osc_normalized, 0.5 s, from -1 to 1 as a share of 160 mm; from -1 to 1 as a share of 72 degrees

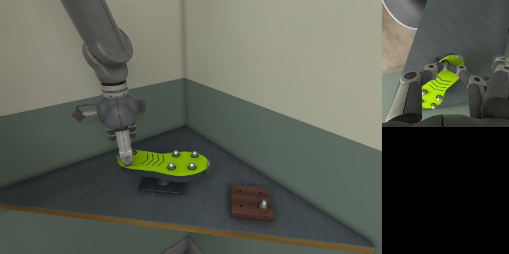R 421 246 104, 0 0 -100, 23 97 0, 9, tips 0 -18 175, 30 111 167, 0 14 177, -30 110 168. Base. Camera 294 -288 461, 47 75 -47, 84 -54 -1

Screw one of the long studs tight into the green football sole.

[0.003, -0.003, 0.003, 0.001, -0.003, -0.805, 1.00, 0.000, 0.000, 0.000, 0.000, -0.068, 0.036, 0.000, 0.000, 0.000, 0.000, -0.041, 0.023, 0.000, 0.000, 0.000]
